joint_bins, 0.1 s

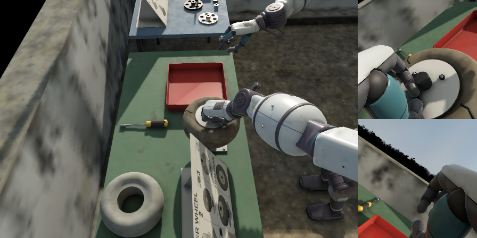R joints 110 81 -96 130 8 -36 81, 698 -290 262, 55 14 -82, 80 20 57, 5, tips 24 40 133, 26 77 135, 9 54 93. L joints 138 36 -127 108 61 -34 73, 751 41 174, -5 -14 -99, -93 36 0, 0, tips 24 -44 134, 27 -71 136, 8 -54 92. Torso joints 422. Base. Camera 840 686 1043, 5 -60 -80, -100 -3 -4

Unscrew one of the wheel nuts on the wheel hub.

127 128 128 128 127 128 129 11 128 128 128 128 128 128 128 128 128 125 129 132 127 129 125 126 0 128 129 128 128 128 128 128 128 128 129 128 128 128
